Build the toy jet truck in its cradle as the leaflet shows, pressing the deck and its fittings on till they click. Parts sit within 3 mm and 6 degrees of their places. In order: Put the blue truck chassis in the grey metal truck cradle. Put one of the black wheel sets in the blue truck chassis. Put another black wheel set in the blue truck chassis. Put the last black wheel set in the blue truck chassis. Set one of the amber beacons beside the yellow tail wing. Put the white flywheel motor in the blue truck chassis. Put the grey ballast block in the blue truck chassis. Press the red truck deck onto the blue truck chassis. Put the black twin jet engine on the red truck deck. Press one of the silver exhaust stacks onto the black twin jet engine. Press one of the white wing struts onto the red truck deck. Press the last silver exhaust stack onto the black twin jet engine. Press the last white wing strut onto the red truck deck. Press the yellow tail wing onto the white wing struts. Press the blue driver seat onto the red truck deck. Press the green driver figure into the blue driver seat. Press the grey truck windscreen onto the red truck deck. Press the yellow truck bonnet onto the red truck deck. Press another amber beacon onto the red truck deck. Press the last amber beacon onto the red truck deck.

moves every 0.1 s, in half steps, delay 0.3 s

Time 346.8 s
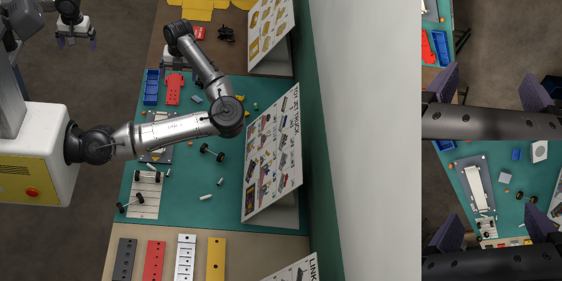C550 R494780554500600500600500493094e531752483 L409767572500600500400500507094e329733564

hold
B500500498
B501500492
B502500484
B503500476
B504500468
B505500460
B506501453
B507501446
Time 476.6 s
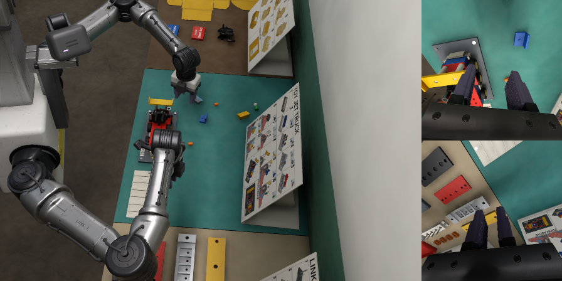C550 R489791454500600500541500591018e473756374 L500815563499600500591501458048e444756621

L534526501501590499500
L530530500500582500500e515514486
L526532501499572499500
L523534502499564499500
L518538500501548499500
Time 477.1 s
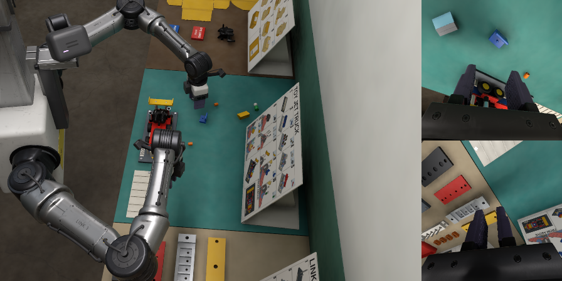C550 R489791454500600500541500591018e473756374 L511821563500600500524500403048e450760616

L514542499501534499500
L510542501500518500500
L504536501
L501522501
hold
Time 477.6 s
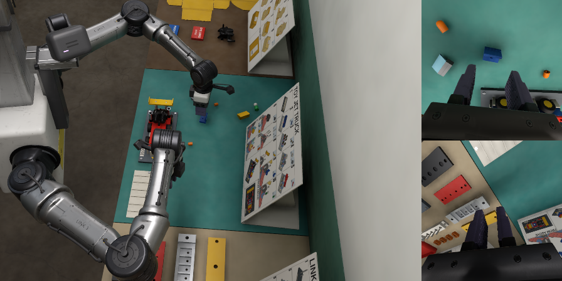C550 R489791454500600500541500591018e473756374 L516830563500600500481500402048e454765613

hold
hold
L501516501
L501532501
L500542500500498500500e507516493
L500538500
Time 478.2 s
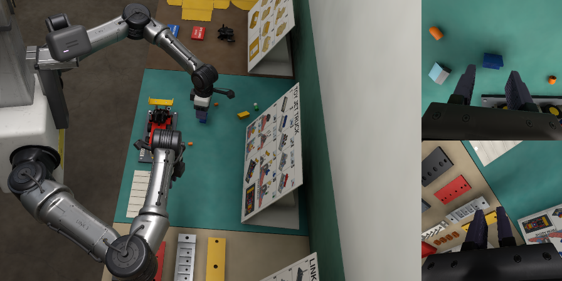C550 R489791454500600500541500591018e473756374 L517835563500600500478500402048e454768612

L500530500
L500522500
L500512500
hold
L500500500
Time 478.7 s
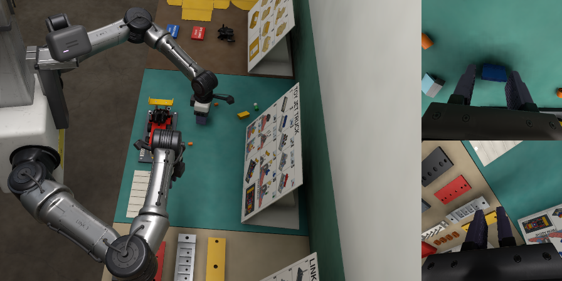C550 R489791453500600500541500591018e473756374 L517843564500600500479500402048e455772611

L500500500500500500472
hold
hold
hold
hold
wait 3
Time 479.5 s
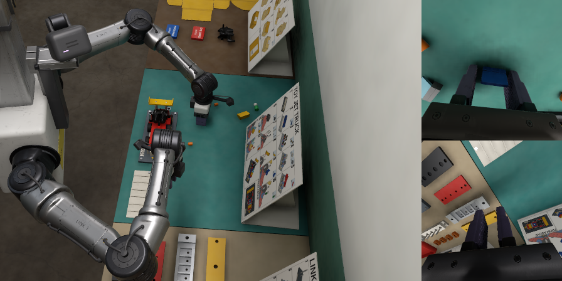C550 R489791454500600500541500591018e473756374 L517845564500600500479500402040e455773611

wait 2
L499476499
L497450497500496500500
L490428494500482500500
L479422487500466500500e489456512
L466422478500448500500e487450512
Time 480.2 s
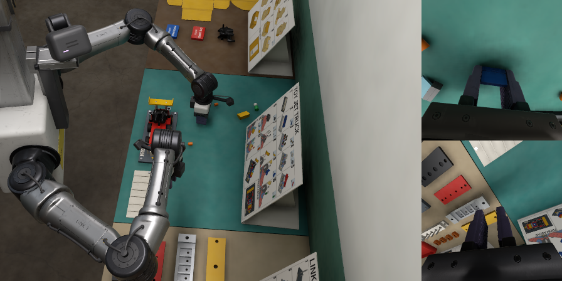C550 R489791453500600500541500591018e473756374 L517844563500600500479500402032e455772611

L457430470500436500500
L446442465500428503500
L438450458499426501500
L432464456500426500500
L429474453500426500500
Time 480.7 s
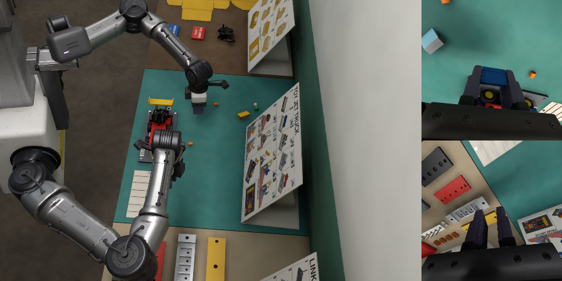C550 R489792454500600500541500591018e473757374 L511825559501600500513500401032e452762614

L428486452500426503500e500482500
L431496452499426501500e504486496
L435506456499428501500e507492493
L441514461499432501500e508500491
L451516467499438501500e509498490
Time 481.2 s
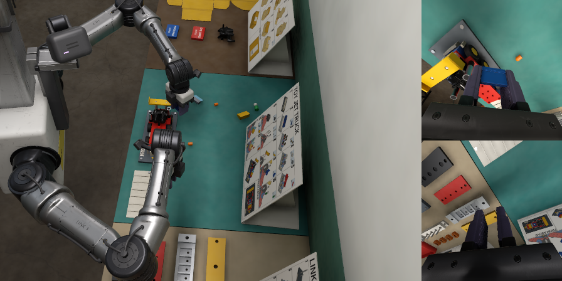C550 R489791454500600500541500591018e473756374 L494816548501600500571500430032e450756616

L462522474500446500500e512506487
L469528478500458500500
L473536482499470501500
L484538488499484501500
L493534496
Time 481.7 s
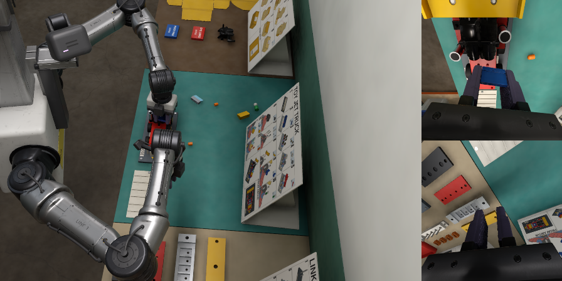C550 R489791454500600500541500591018e473756374 L481818539500600500597500475032e452755613

L500520500
hold
hold
L500500500
hold
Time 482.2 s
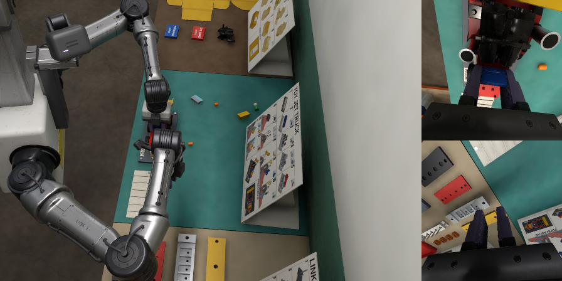C550 R489791454500600500541500591018e473756374 L476827536500600500600500494032e454760612

L500502500
hold
L500506500
L500508500
L500510500
L500510500
L501510501
